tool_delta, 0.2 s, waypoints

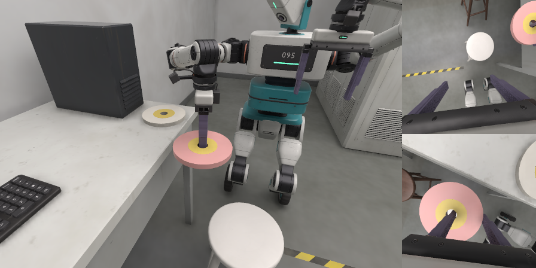R 11 354 559, -1 100 0, 3 0 100, 77. L 362 207 583, 0 100 0, -96 0 30, 128. Camera 1191, 1 52 85, 100 -1 0

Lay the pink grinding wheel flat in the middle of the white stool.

R435489574501499502490 L499493500500500500500
